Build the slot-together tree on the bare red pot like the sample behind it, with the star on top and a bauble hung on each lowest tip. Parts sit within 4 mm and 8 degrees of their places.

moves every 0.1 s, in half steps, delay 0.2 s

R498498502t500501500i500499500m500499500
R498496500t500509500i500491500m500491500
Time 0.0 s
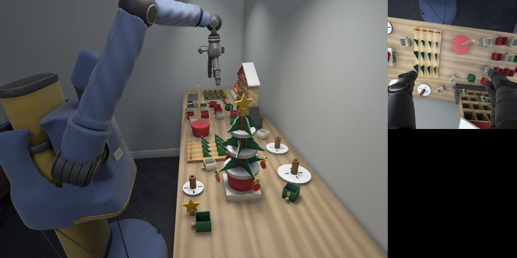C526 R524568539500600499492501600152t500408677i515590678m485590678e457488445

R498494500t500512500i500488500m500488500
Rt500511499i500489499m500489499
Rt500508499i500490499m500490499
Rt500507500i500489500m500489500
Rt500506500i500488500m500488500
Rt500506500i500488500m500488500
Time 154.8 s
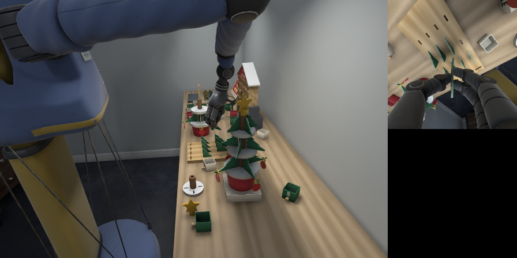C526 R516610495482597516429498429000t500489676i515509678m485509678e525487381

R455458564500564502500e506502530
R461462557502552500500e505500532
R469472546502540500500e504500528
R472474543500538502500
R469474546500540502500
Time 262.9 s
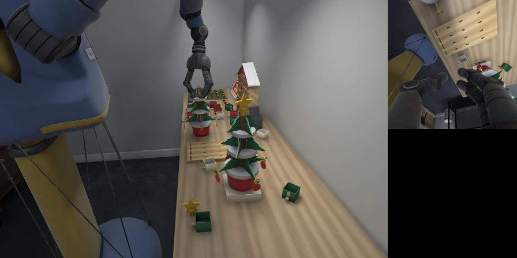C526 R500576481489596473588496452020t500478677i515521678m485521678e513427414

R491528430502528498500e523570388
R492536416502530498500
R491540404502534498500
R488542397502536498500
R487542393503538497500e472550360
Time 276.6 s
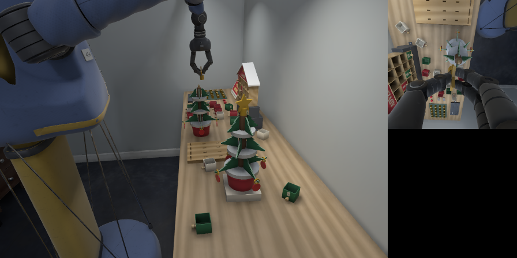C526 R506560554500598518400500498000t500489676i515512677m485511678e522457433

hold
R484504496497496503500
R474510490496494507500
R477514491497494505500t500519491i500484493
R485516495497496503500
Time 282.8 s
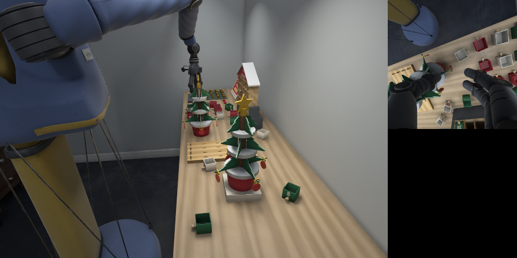C526 R496602586495599484543516589050t500463677i515536678m485535678e498476497

R524562466499550506500
R528570465499554506500
R523562470499546504500e534566460
R513546480501532504500e521544472
R505534489500516502500e510534490
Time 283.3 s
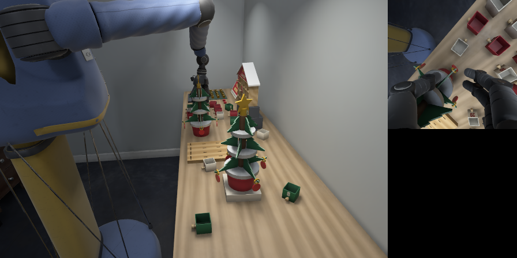C526 R503619578485598487577520561050t500463677i515536678m485535678e508494487

R498524498500504500500
R498512502
hold
hold
hold
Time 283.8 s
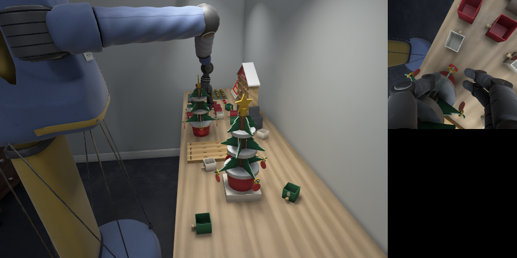C526 R504626577482598489583521552050t500463677i515536678m485535678e510499485

hold
hold
hold
R498496498
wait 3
R498510500
R496522499
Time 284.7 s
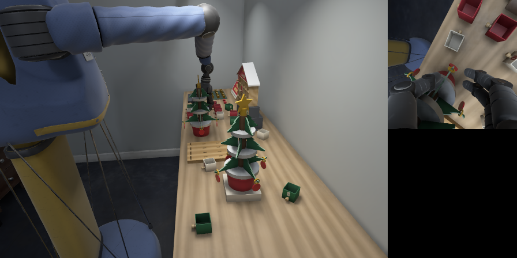C526 R504626576482598489583521552050t500463677i515536678m485535678e510499485

R496528499
R498526500
R500516500
R500508498
R500502498
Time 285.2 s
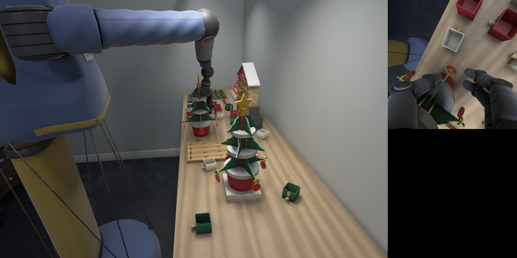C526 R504632576482598489582521552050t500463677i515536678m485535678e509504486

R502500498
R504498499
hold
R500498500
hold
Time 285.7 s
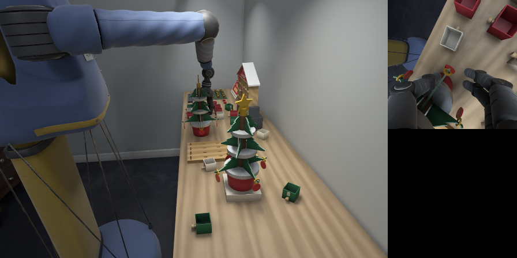C526 R505633576482598489583521552050t500463677i515536678m485535678e509504486

hold
R500496498
hold
R500498500
hold
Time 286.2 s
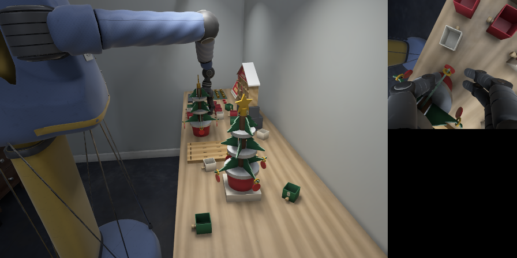C526 R506633576482598489583521552050t500463677i515536678m485535678e509504486

R498498500
hold
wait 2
Re500520500
Re501534494
Re501534496
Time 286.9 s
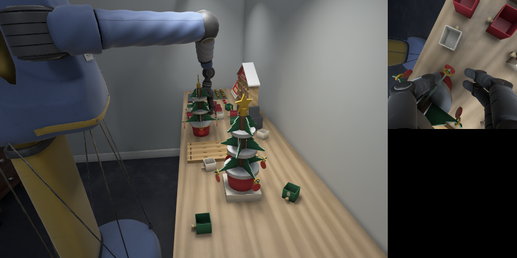C526 R506633576482598489583521552050t500463677i515536678m485535678e509506486

R496496499
R490494498
R490480500
R494464501e500474502
R498458502500498500500e498462508
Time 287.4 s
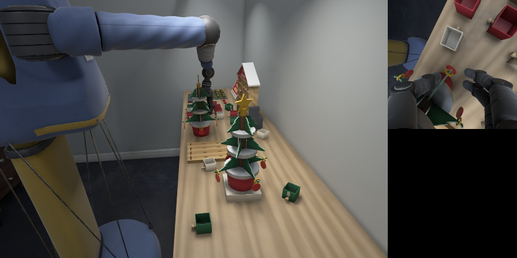C526 R505631576482598489583521552050t500463677i515536678m485535678e510509484

R500462502500494500500e495454513
R503472507500484498500e486456524
R505476513500468498500e473464539
R507478522499452496500e461466557
R512480527499438494500e450462567
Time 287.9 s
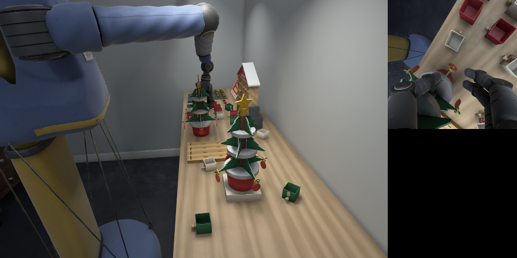C526 R506623578484598487575520563050t500463677i515536678m485535678e508496488

R512480529501432494500e454466557
R514480528501432494500e466482542
R513484523501436496500e480508526
R512484521503440497500e491524514
R515484516503438497500e497512505
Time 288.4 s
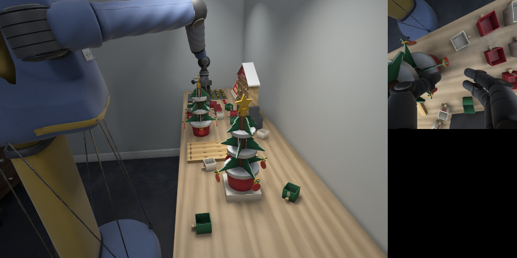C526 R510618585498598482526517595050t500463677i515536678m485535678e498489500

R519482515503434495500e498490502
R522480513505428495500e504478493
R521482505505428497500
R527482500505430497500
R530480496505428497500
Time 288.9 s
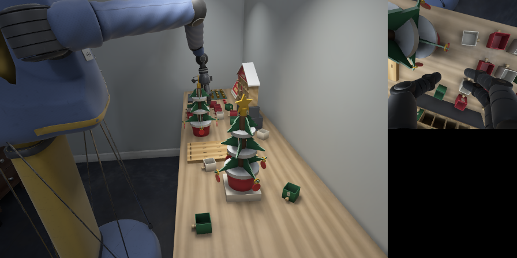C526 R516615590511599489464514592050t500463677i515536678m485535678e499486499

R533482491507428497500e533482452
R536480486506430499500e540488441
R539482480506432501500e533476444
R538482478506434501500e526466448
R534482477504438501500
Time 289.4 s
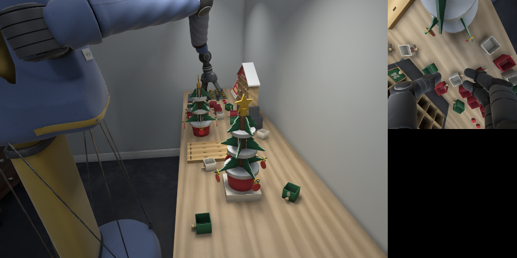C526 R526610588514599502414511550050t500463677i515536678m485535678e506477487

R530486478504444501500
R532486474503442503500e529496445
R531488470503436503500e532504442
R531490464503432503500
R522492464503430505500
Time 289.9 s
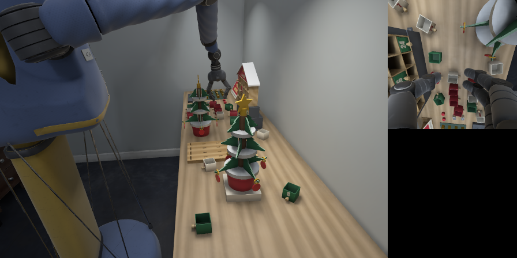C526 R535607581508599512401509494050t500463677i515536678m485535678e513471473

R512496464503428505500
R506498462503428505500
R499502461501430504500e511506478
R493506459499428504500
R484510460499434504500e507510489
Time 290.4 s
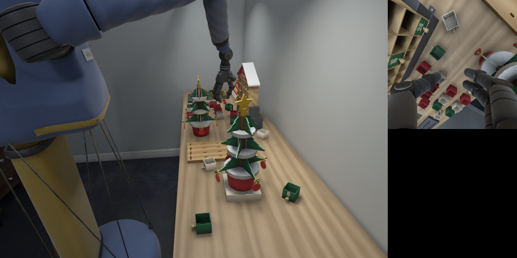C526 R539607571494599515426505433050t500463677i515536678m485535678e516467464

R478510462499440504500e506510493
R475514466499446504500e505514497
R472512469498450502500e504516501
R467516466497448503500e501512506
R464522459497438503500e497508514
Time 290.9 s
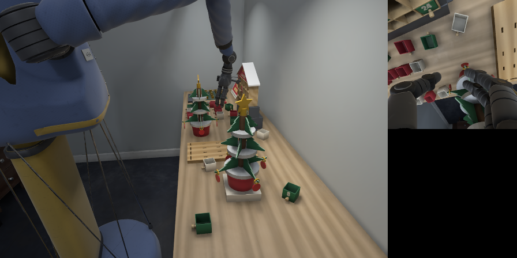C526 R534610560484598508473503404050t500463677i515536678m485535678e518468460

R464526459497436503500e499518514
R465528463496442501500e504532511
R476528472496460501500e506540508
R485526484498476502500e504534509
R491528494498488500500
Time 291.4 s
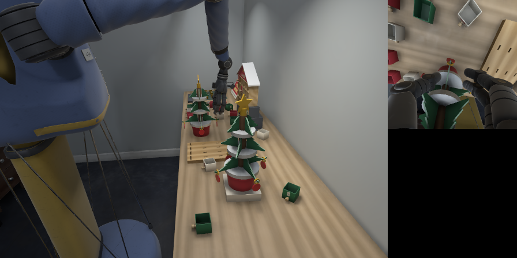C526 R525618549480598496525501403050t500463677i515536678m485535678e518472461

R496528499
R498520502
R498508502
hold
hold
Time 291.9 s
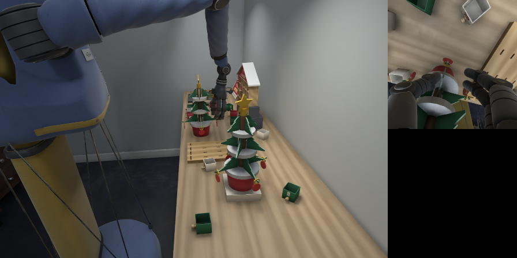C526 R525624548480598494530500405050t500463677i515536678m485535678e519477463

hold
R497510503
R497524503
R497528503
R497524503e506540501
R498520502e507542497
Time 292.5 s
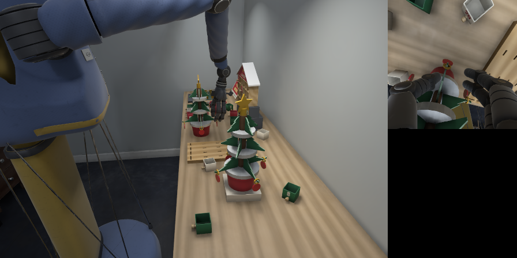C526 R525628549480598494530500405050t500463677i515536678m485535678e519480464

R498512500e505532497
R497502497e506522493
R497498495e503510497
R499498496
R499498496
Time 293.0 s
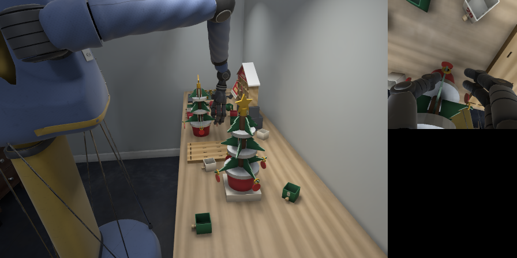C526 R524631548480598494530500405050t500463677i515536678m485535678e520486462

hold
hold
hold
R496498499
hold
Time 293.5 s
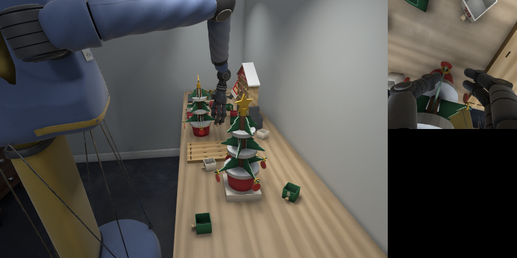C526 R525631547481598494530500405050t500463677i515536678m485535678e521486462

hold
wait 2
R497496505
R498492508
R498480508
R497468503
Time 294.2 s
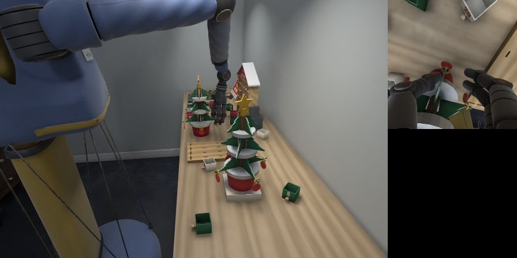C526 R524631548480598494530500405050t500463677i515536678m485535678e520485462

R498462502
R500462500
R504462501
R508464502
R512466503
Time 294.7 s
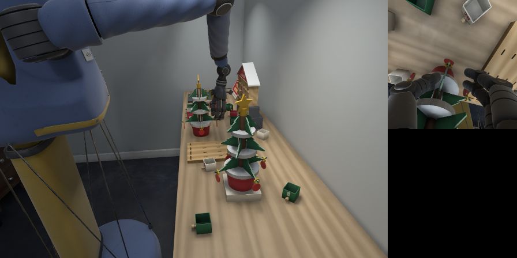C526 R525623548481598494530500405050t500463677i515536678m485535678e520479460

R518466504
R522466503
R524466503
R522466501
R522466501
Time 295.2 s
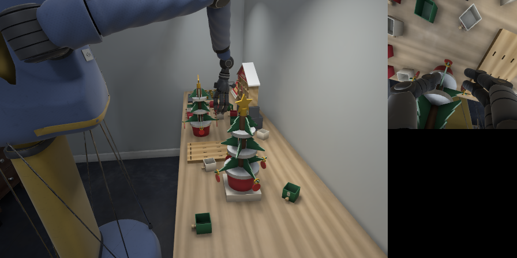C526 R530614549481598494530500405050t500463677i515536678m485535678e519473460

R518466502
R514466501
R512464501
R508464502
R503468503
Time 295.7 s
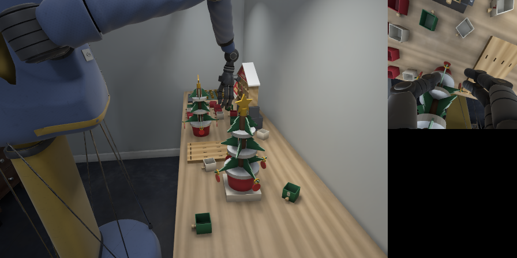C526 R536605549481598494530500405050t500463677i515536678m485535678e518468460

R500476502
R498486502
hold
hold
hold
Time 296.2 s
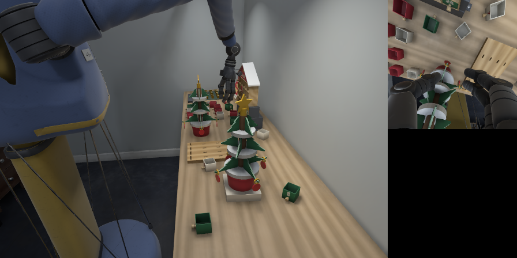C526 R537599549481598494530500405050t500463677i515536678m485535678e517465459

hold
hold
hold
hold
hold
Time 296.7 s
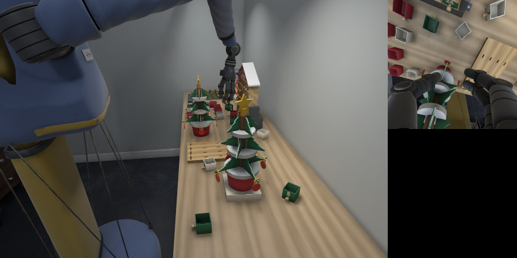C526 R537599549481598494530500405050t500463677i515536678m485535678e517465460

hold
hold
hold
hold
hold
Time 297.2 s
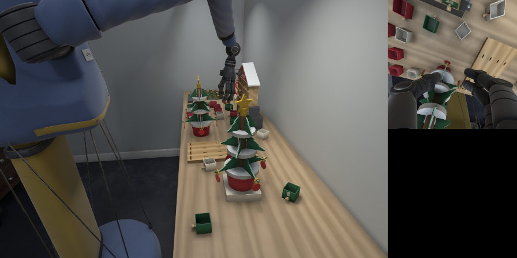C526 R537599549481598494530500405050t500463677i515536678m485535678e517465460

done
